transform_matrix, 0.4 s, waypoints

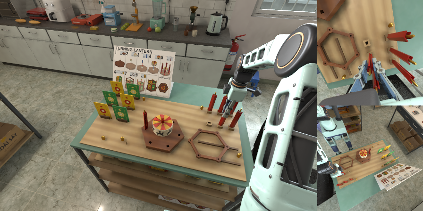R 604 -48 130, 0 0 -100, 100 2 0, 17. Base. Camera -1 155 720, 68 17 -71, 25 -97 0
matrix: -0.018 1.000 0.003 0.604 1.000 0.018 -0.001 -0.048 -0.001 0.003 -1.000 0.130; gripper: 0.017
base: 0.000 0.000 0.000

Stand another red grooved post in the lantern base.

matrix: -0.018 1.000 0.002 0.602 1.000 0.018 -0.001 -0.045 -0.001 0.002 -1.000 0.170; gripper: 0.008
